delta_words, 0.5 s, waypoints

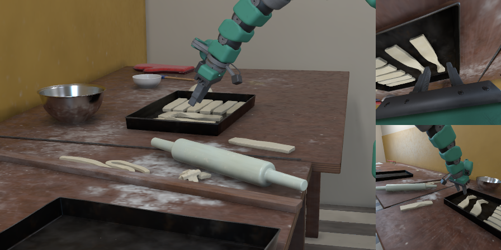R 19 383 1842, -46 86 21, -41 0 -91, 40. Camera 474, 0 24 97, 100 1 0

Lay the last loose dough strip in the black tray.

R right 91 up 2 near 111 tipnear 3 cw 7 tipright 4 open 14
